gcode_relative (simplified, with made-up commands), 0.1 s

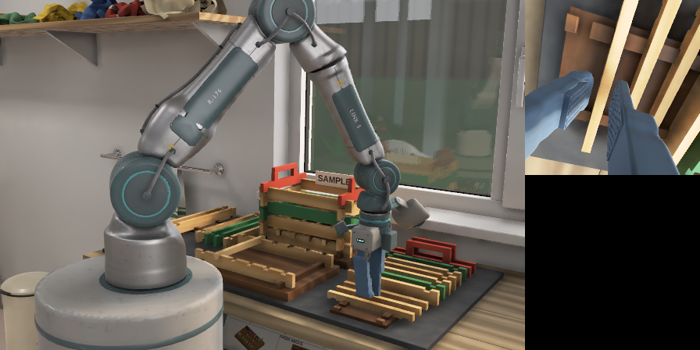R 478 -146 60, 1 1 -100, 94 33 1, 21. Base. Camera -356 -987 526, 54 82 -18, 84 -55 1

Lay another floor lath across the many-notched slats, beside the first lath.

G91 G1 X0.4 Y0.2 Z-6.4
